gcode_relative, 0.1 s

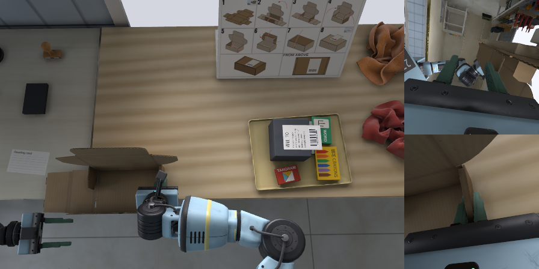R 538 -89 34, 55 0 -83, 1 -100 0, 9. L 393 182 36, 2 -98 -20, 100 2 -1, 52. Base. Camera 411 -212 1023, 27 0 -96, -1 -100 0

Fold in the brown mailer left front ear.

T1 G91 G1 X0.0 Y0.0 Z0.0 A0.0 B0.0 C0.0 S0.0
T2 G91 G1 X16.0 Y-1.9 Z0.3 A0.0 B0.0 C0.2 S67.2
